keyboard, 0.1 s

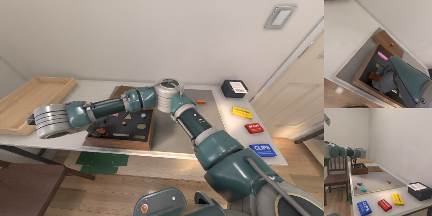R -275 433 241, 0 100 -9, 9 9 99, 8, tips 16 30 124, 15 61 125, 7 45 62, -10 43 56, -22 42 51. Base. Head -14 49. Camera 523, 0 76 66, 100 0 0

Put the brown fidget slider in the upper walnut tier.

> d1 x8
